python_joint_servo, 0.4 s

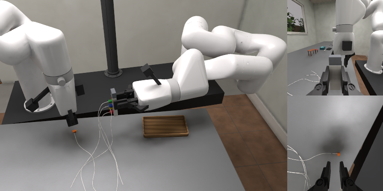R joints 78 -37 -49 154 -32 57 132, 331 -178 885, -1 2 -100, -98 -21 1, 21. L joints -64 101 87 159 34 -13 -132, 358 -20 943, 9 -100 0, -100 -9 0, 24. Camera 931 -78 1420, -76 17 -62, 22 98 0
right.servo_j([1.368, -0.650, -0.859, 2.685, -0.554, 0.991, 2.308])
right.gripper.move(0.021)
left.servo_j([-1.120, 1.760, 1.514, 2.781, 0.598, -0.234, -2.302])
left.gripper.move(0.024)

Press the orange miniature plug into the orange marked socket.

right.servo_j([1.351, -0.584, -0.968, 2.796, -0.644, 0.816, 2.257])
left.gripper.move(0.000)
